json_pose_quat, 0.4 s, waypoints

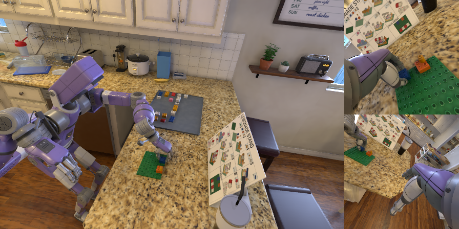R 382 -334 245, 0 0 -100, 100 0 0, 96, tips 15 -12 123, 21 106 124, 4 106 125, -13 107 122. L 644 1 29, 0 0 -100, -99 -12 0, 25, tips 14 -27 124, 24 -67 125, 7 -67 125, -10 -44 55. Base. Camera 811 -610 782, -18 79 -58, 96 27 8
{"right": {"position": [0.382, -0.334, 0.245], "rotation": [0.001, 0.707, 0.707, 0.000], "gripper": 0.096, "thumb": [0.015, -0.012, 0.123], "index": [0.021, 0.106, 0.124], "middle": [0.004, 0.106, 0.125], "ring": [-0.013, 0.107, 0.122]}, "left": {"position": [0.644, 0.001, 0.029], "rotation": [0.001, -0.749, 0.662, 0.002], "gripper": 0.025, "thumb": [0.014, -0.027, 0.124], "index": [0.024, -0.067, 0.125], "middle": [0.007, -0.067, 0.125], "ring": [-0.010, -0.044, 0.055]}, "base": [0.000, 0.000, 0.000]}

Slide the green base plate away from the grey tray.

{"right": {"position": [0.382, -0.335, 0.245], "rotation": [0.000, 0.707, 0.707, 0.000]}, "left": {"position": [0.657, -0.043, 0.028], "rotation": [0.002, -0.749, 0.662, 0.000], "gripper": 0.011, "thumb": [0.020, -0.064, 0.108], "index": [0.021, -0.049, 0.119], "middle": [0.006, -0.049, 0.117]}}
